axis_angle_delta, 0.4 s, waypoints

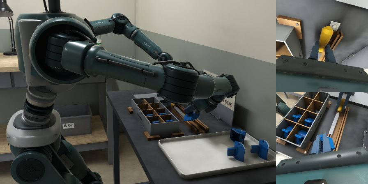R 497 -95 83, -25 73 -64, 85 48 21, 7. L 519 117 33, 5 -37 -93, 100 -2 6, 18. Base. Camera 42 -955 451, 27 92 -30, 96 -28 1

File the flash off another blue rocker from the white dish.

right position: 1.3 6.7 -0.8; rotation: 0.69 0.18 -0.71 31.1; gripper: 0.0
left position: 0.0 0.0 -0.4; rotation: 0.98 0.15 0.11 0.3; gripper: 0.0
base: 0.0 0.0 0.0
